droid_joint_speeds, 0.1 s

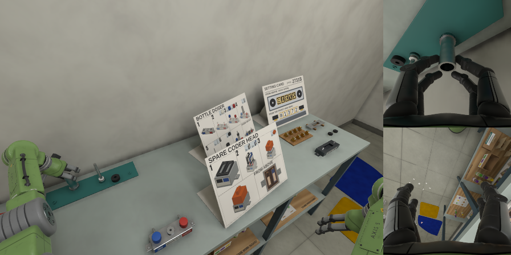R joints 40 -17 88 41 122 146 26, 402 -466 970, 0 0 -100, 57 82 0, 126, tips 18 -74 147, 18 74 147, -18 74 147, -18 -74 147. L joints 43 45 24 27 48 -96 -112, 620 594 943, 41 -5 -91, 12 99 0, 27, tips 19 22 146, 18 -22 146, -18 -18 145, -18 17 145. Torso joints 739. Base. Head 4 36. Camera 121 7 1601, 81 6 -59, 7 -100 0

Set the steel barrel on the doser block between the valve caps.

[0.00, 0.00, 0.00, 0.00, 0.00, 0.00, 0.00, 0.00, 0.000, 0.000, 0.000, 0.000, 0.000, 0.000, 0.000, 0.000, 0.000, 0.000, 0.000, 0.000, 0.00, 0.00, 0.00, 0.00, 0.00, 0.00, 0.00, 0.92, 0.000, -0.042, -0.029, 0.000, 0.058, -0.038, 0.000, 0.054, -0.044, 0.000, -0.063, -0.044, 0.000, 0.000, 0.000, 0.00, 0.00, 0.00]
